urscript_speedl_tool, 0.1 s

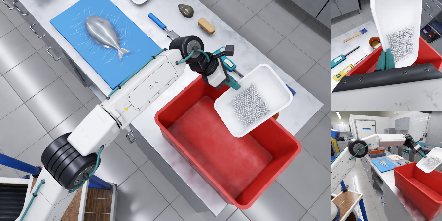R 227 822 403, 76 62 -20, 9 -40 -91, 2. Camera 1127, 0 93 36, 100 0 0

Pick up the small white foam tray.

speedl(in_tool([0.033, 0.029, -0.004, 0.00, 0.58, 0.39]), a=5)
rq_move(255)
